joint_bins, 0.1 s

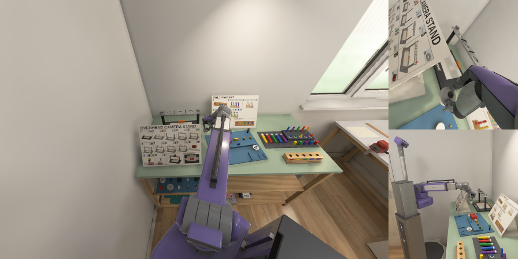R joints 63 92 79 33 -75 -64, 414 -488 1002, 0 0 -100, 100 -5 0, 6, tips 15 29 121, 16 66 123, 7 33 70, -8 29 64, -17 31 56. Torso joints 683. Base. Head -49 44. Camera 10 107 1667, 48 -54 -69, -75 -66 0

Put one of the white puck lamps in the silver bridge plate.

120 131 134 124 131 137 0 128 128 128 128 128 128 128 128 128 128 128 128 128 128 128 128 128 128 128 128 128
